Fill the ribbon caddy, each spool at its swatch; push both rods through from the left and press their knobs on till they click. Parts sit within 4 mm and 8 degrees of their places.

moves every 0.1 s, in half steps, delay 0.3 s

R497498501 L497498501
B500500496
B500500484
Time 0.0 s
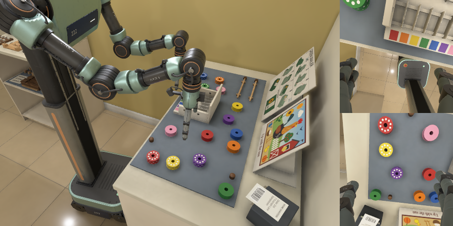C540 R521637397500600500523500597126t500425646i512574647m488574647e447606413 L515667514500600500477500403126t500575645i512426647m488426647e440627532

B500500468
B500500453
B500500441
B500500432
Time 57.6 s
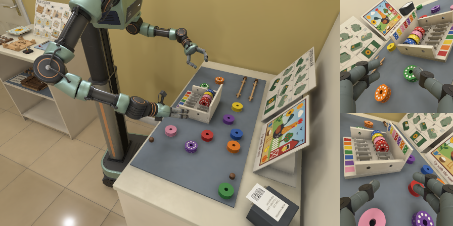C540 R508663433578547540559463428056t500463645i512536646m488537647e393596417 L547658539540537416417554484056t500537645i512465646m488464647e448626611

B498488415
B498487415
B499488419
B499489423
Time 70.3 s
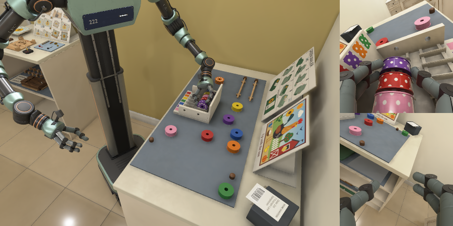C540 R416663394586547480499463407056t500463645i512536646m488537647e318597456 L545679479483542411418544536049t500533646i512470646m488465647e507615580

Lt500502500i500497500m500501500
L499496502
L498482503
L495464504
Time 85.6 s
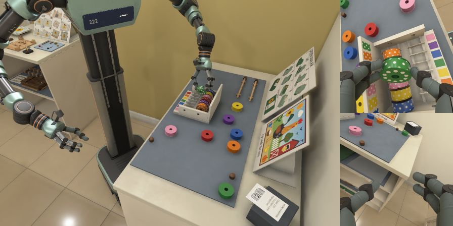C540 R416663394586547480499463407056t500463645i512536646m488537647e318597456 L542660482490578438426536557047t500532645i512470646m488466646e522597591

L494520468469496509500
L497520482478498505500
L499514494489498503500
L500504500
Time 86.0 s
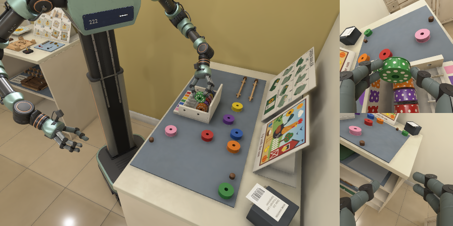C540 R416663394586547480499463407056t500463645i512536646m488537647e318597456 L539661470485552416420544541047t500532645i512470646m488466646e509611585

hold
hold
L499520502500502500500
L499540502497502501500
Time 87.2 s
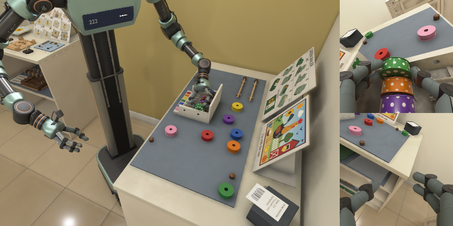C540 R416663394586547480499463407056t500463645i512536646m488537647e318597456 L540677467484544412418545537047t500532645i512470646m488466646e502620575

hold
hold
hold
Lt500492498i500503500m500510499
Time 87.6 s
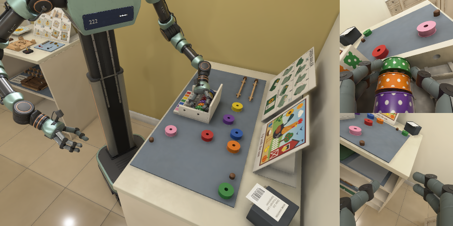C540 R416663394586547480499463407056t500463645i512536646m488537647e318597456 L540679467484544412418545537047t500532645i512470646m488466646e502620573

Lt500497500i500501500m500503500
Lt500501500i500499500m500499500
Lt500502500i500498500m500498500
Lt500503500i500497500m500497500
Li500497500
Lt500503500i500497500
Lm500501500
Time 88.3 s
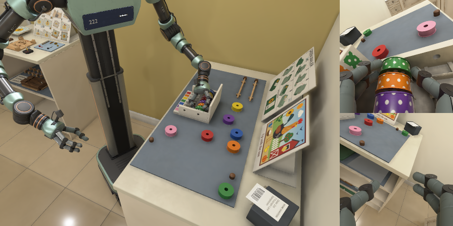C540 R416663394586547480499463407056t500463645i512536646m488537647e318597456 L540679467484544412418545537051t500534646i512468646m488464647e502620574

L499496502m500502500
L496482502i500498501
L495466504
L492450505
L492442505503502499500
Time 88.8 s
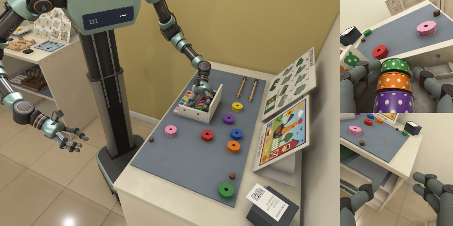C540 R416663394586547480499463407056t500463645i512536646m488537647e318597456 L540678467484544412418545537056t500537646i512465646m488463647e502620574

L498436503515510495500
L507438497527518491500
L520442491536522487500
L532448487543524487500t500502500i500499500m500498500
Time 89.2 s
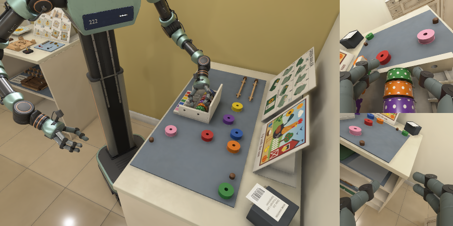C540 R416663394586547480499463407056t500463645i512536646m488537647e318597456 L538668468484546413419544539056t500537646i512464647m488464647e506615581

L543454484547524485500
L548462483550522484500t500503500i500497500m500497500
L549476481551520482500
L550484480552520481500t500503500i500496500m500497500
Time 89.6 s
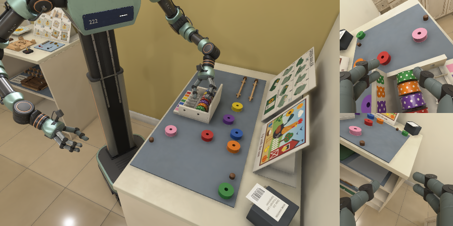C540 R416663394586547480499463407056t500463645i512536646m488537647e318597456 L543657466476569432431538562057t500538646i512464647m488463647e519613572

L552492481551518478500
L552500481550516477500m500498500
L550512480549512474500
L549522478548508471500
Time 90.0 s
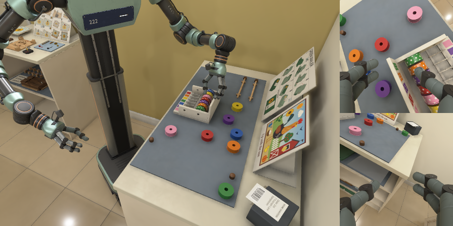C540 R416663394586547480499463407056t500463645i512536646m488537647e318597456 L554653463480591464445520581063t500541646i512460647m488461647e522618544

L548534480546502465500
L544546483543498461500
L535558489536494457500
L527566491531490454500
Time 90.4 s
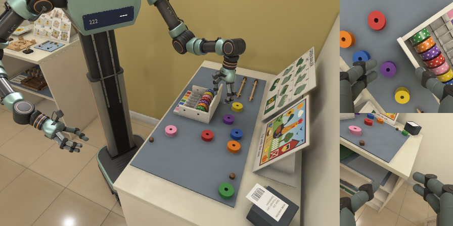C540 R416663394586547480499463407056t500463645i512536646m488537647e318596456 L564656459494600494453502588065t500541646i512459647m488460647e520617523

L517566496522486457500
L508562498516486463500
L502550501510490473500
L499536502504494482500
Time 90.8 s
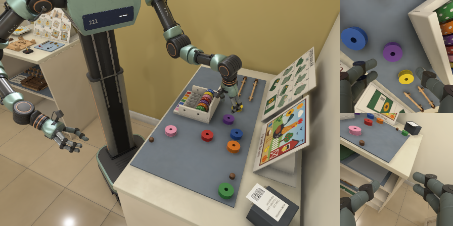C540 R416663394586547480499463407056t500463645i512536646m488537647e318596456 L573666456522595521447493585065t500541646i512459647m488460647e512615507

L498518503500496488500
L498508503
L500500504500500500500
hold
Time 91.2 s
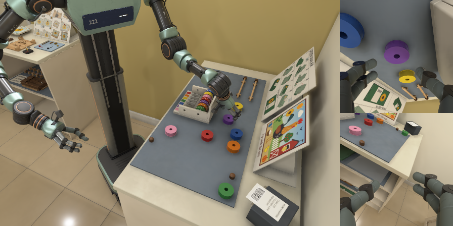C540 R416663394586547480499463407056t500463645i512536646m488537647e318596456 L575676456538587531439498580065t500542646i512459647m488459647e506614502

L501502503
L499518502
L501536503i500501500
L500542504
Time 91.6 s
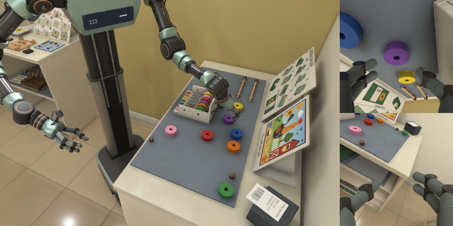C540 R416663394586547480499463407056t500463645i512536646m488537647e318596456 L575677456540586531439499579065t500542646i512459647m488459647e506615502

L501536506498502499500t500499500m500501500
L500530504t500496500i500503500m500503500
L500522504t500497500
L501512503t500489500i500511500m500511500
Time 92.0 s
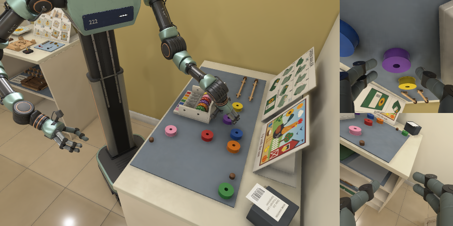C540 R416663394586547480499463407056t500463645i512536646m488537647e318596456 L575684456540586532439499579065t500542646i512460647m488460647e507613501

Lt500489500i500512500m500512500
L497506505501500503500t500497500i500503500m500502500
Lt500495499i500506499m500504499
Lt500491498i500507499m500509498
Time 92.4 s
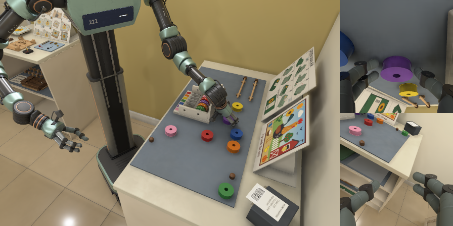C540 R416663394586547480499463407056t500463645i512536646m488537647e318596456 L575687456541586530439501580057t500537646i512463647m488463647e507613500

L496502507i500507499
L497484505501502506500t500489498i500509499m500512498
L499460506501502510500t500489497m500513497
L504428505496504521500
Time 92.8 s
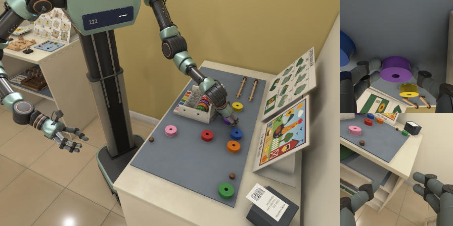C540 R416663394586547480499463407056t500463645i512536646m488537647e318597456 L575688456541586530439501579049t500532645i512467646m488465647e507613500

L500410507489506533500i500504500m500513498
L492394514481506542500
L476392520473504544500
L458404530463502541500
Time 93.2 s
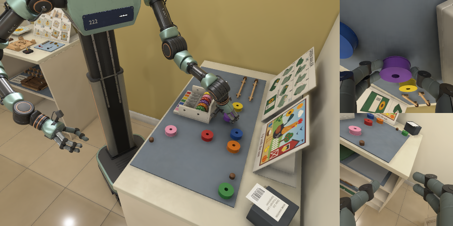C540 R416663394586547480499463407056t500463645i512536646m488537647e318596456 L575681457534589529441497580047t500532645i512470646m488466647e508614503

L443418538456498536500
L433438543452496531500
L430454544451494526500
L428474544449492522500
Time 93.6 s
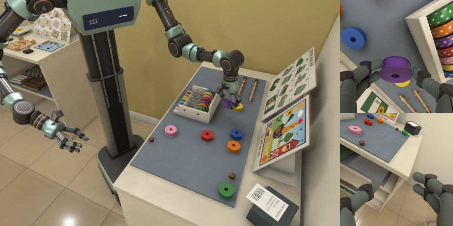C540 R416663394586547480499463407056t500463645i512536646m488537647e318596456 L568658460505600506445497583047t500532645i512470647m488466647e517617520

L425484545447490521500
L428494540450490520500
L433502536452488520500
L439510530456488517500
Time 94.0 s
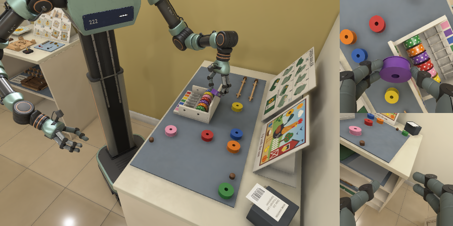C540 R416663394586547480499463407056t500463645i512536646m488537647e318596456 L554650468489595471440517579047t500532645i512470647m488466647e522617555

L443514528457488516500
L442522530456486517500
L440532531456484517500
L448542531460484515500
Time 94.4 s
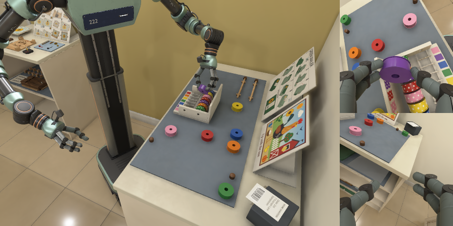C540 R416663394586547480499463407056t500463645i512536646m488537647e318597456 L542650474482582445433531568047t500532645i512470647m488466647e524605580

L459544524465484514500
L473542516472488511500
L486534508480492509500
L494520501
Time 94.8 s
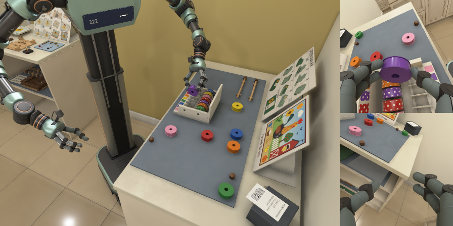C540 R416663394586547480499463407056t500463645i512536646m488537647e318597456 L529658480481557420422540547047t500532645i512470647m488466647e514597597

L498506499496500502500
hold
hold
L501510503497500505500
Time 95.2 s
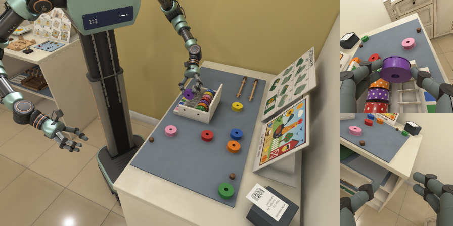C540 R416663394586547480499463407056t500463645i512536646m488537647e318597456 L526663481483546413417541538047t500532645i512470647m488466647e506602596

L501524503496500510500
L499536502497500508500
L499542502498500503500
L499540502
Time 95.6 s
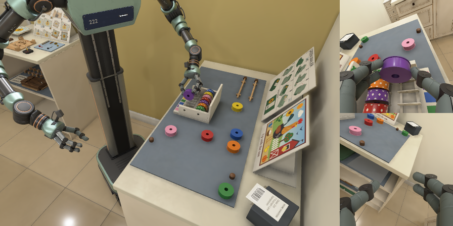C540 R416663394586547480499463407056t500463645i512536646m488537647e318597456 L527664481482545412416540537047t500532645i512470647m488466647e505603596

L499534502
L499528502
L499524502
L500520500
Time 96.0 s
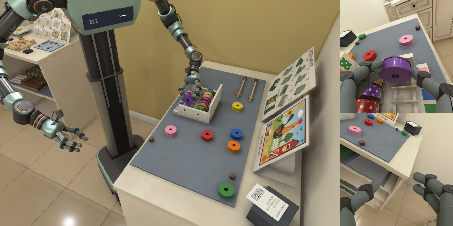C540 R416663394586547480499463407056t500463645i512536646m488537647e318597456 L527673481481543412415538537047t500532645i512470647m488466647e499611590

L500518500
hold
L501502503
hold
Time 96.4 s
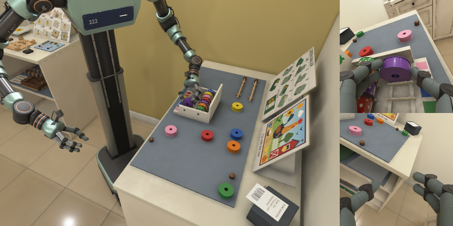C540 R416663394586547480499463407056t500463645i512536646m488537647e318597456 L526678481481543412415538537047t500532645i512470647m488466647e497614588

L499500502
Lt500492498i500504499m500510498
Lt500497500i500501500m500503500
Lt500501500i500499500m500499500
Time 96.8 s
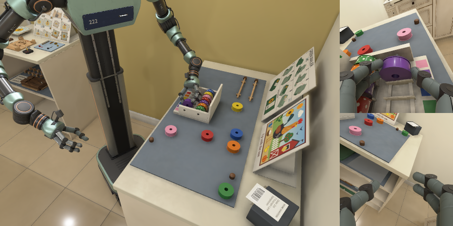C540 R416663394586547480499463407056t500463645i512536646m488537647e318597456 L527679481481543412415538537047t500532645i512470647m488466647e497614587

Lt500502500i500497500m500498500
Lt500503500i500496500m500497500
hold
Lm500498500
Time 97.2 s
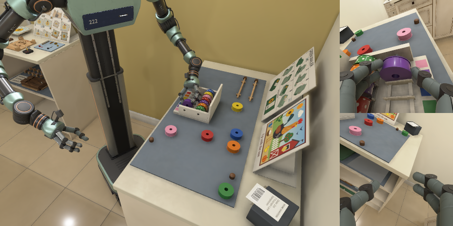C540 R416663394586547480499463407056t500463645i512536646m488537647e318597456 L526679481481543412415538537050t500534645i512469647m488464647e497614587

Lt500501500i500497500m500501500
L501496503t500501500i500498500
L501482503
L499464502
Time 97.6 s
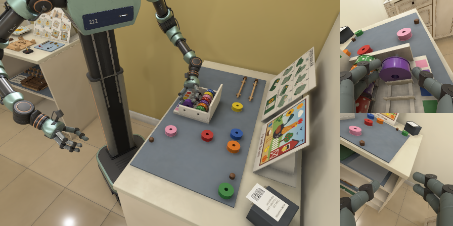C540 R416663394586547480499463407056t500463645i512536646m488537647e318597456 L526679481481543412415538537055t500536645i512466647m488462647e497614587

L500448500
L500442500502496504500
L498450496508488510500
L494462494513482517500
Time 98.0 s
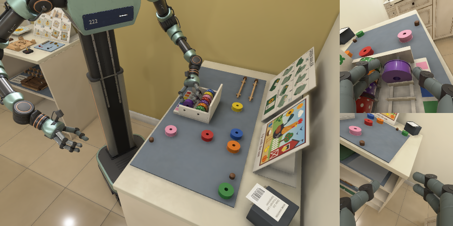C540 R416663394586547480499463407056t500463645i512536646m488537647e318597456 L526674481481543412415538537056t500536645i512464647m488463647e499610591

L491472488516480519500
L490478482516478519500
L491486480516478519500
L489490479517478522500t500501500i500499500
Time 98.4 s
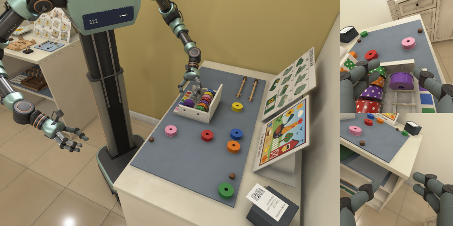C540 R416663394586547480499463407056t500463645i512536646m488537647e318597456 L526665480485548413409528531056t500537645i512464647m488463647e503604596

L489492476518476523500
L488494474522472525500t500502500i500498500m500499500
L486498470527468529500t500502500
L486500465530466531500t500503500i500497500m500497500
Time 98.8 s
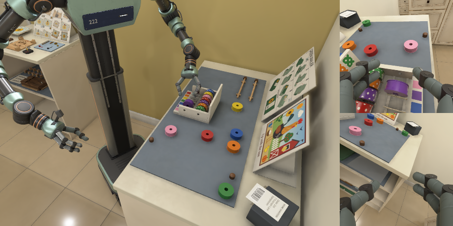C540 R416663394586547480499463407056t500463645i512536646m488537647e318597456 L524663476490556418403511519056t500537645i512464647m488463647e500608593

L486500463531462533500
L486500463531462533500t500503500i500497500m500497500
L486504463532464532500t500502500
L486504463534464533500t500502500i500498500
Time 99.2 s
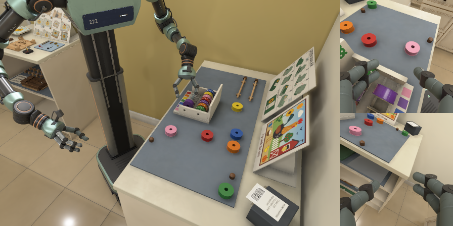C540 R416663394586547480499463407056t500463645i512536646m488537647e318597456 L522663470495568427400492500059t500539645i512463647m488463647e493616585

L486506465534464533500m500499500
L486506465534464533500
L486506465532464532500
L486506465532464532500
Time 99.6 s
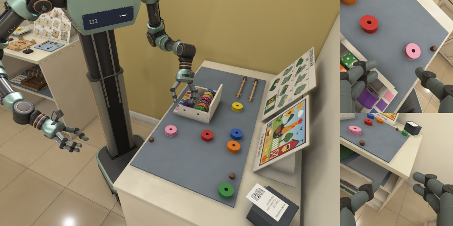C540 R416663394586547480499463407056t500463645i512536646m488537647e318597456 L518664462494583445410472466065t500541645i512460647m488460647e480629557

L486508465533464530500
L486508465533466530500
L486508465533466530500
L486510465535464531500
